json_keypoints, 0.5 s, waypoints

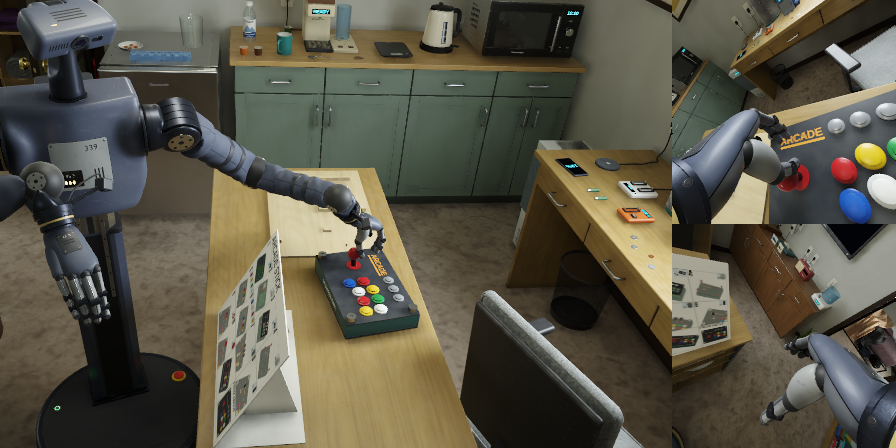R 500 -34 352, 0 0 -100, 97 26 0, 96, tips 15 -12 123, 21 106 124, 4 106 125, -13 107 122, -28 104 102. L 243 693 104, 0 0 -100, 18 -98 0, 34, tips 20 -25 124, 24 -74 126, 6 -74 125, -10 -40 66, -22 -40 59. Base. Camera 1470 -31 1130, -74 37 -55, 41 91 7
{"right": {"points": [499.7, -33.7, 472.0, 444.1, -48.8, 351.8, 556.2, -18.7, 352.2], "thumb": [14.9, -12.1, 123.1], "index": [21.1, 105.7, 124.2], "middle": [4.0, 106.3, 125.3], "ring": [-12.5, 106.7, 121.6], "little": [-28.1, 104.4, 102.2]}, "left": {"points": [242.9, 692.1, 223.7, 247.8, 666.0, 103.6, 238.2, 719.0, 103.8], "thumb": [20.2, -25.2, 123.8], "index": [23.6, -73.9, 125.5], "middle": [5.7, -73.9, 125.1], "ring": [-9.8, -40.0, 65.9], "little": [-21.7, -39.5, 59.0]}, "base": [0.0, 0.0, 0.000]}

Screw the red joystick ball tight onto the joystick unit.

{"right": {"points": [499.1, -34.4, 472.3, 443.5, -49.4, 352.1, 555.6, -19.3, 352.5], "thumb": [14.9, -12.0, 123.1]}, "left": {"points": [233.1, 662.3, 222.7, 241.5, 631.5, 102.8, 224.7, 692.1, 102.6], "thumb": [14.9, -17.3, 124.7], "ring": [-9.9, -40.6, 65.4], "little": [-21.5, -39.5, 59.0]}, "base": [-0.1, 0.0, 0.000]}
